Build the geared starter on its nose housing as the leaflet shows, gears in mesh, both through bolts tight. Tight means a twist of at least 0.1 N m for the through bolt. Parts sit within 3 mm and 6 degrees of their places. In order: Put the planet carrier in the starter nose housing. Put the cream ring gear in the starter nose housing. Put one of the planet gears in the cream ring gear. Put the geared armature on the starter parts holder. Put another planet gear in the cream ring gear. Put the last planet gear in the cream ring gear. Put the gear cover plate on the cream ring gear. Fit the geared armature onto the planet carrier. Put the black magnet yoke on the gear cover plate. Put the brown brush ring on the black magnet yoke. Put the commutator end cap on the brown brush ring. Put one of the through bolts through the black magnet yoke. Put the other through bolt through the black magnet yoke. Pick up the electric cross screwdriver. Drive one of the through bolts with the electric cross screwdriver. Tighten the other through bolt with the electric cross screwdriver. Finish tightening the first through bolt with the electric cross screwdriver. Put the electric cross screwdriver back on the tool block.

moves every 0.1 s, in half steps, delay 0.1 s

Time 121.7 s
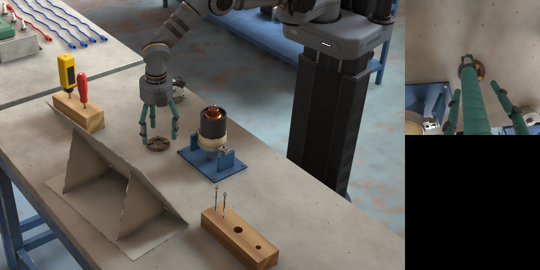C536 R473786642500600500402500519092e516680667

R502516501
R502524501
R500526500
R500526500
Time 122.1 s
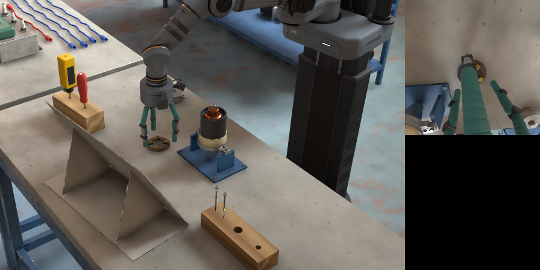C536 R473789642500600500402500519092e516682667

R500520500
R500510498
R500504500
hold
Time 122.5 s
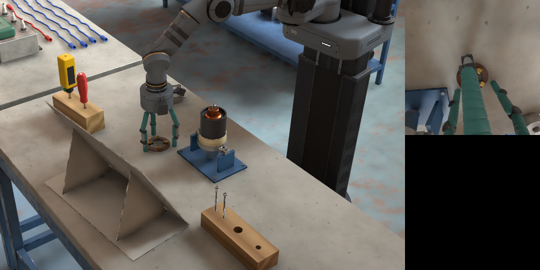C536 R473793642500600500402500519092e516686666

hold
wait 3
R500498498
hold
hold
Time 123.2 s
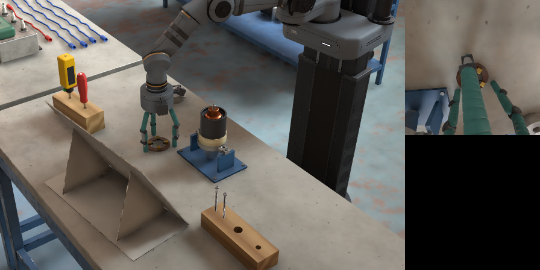C536 R473793642500600500402500519092e516686666

hold
R500502500500500500479
hold
R500500500
hold
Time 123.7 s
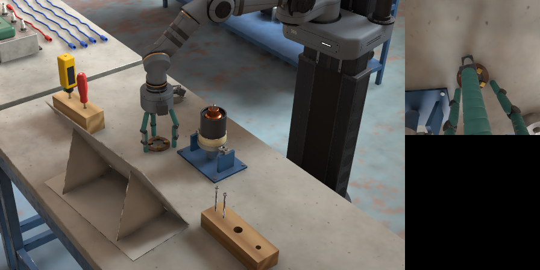C536 R473793642500600500402500519082e516686666

hold
hold
R500500500500500500492
hold
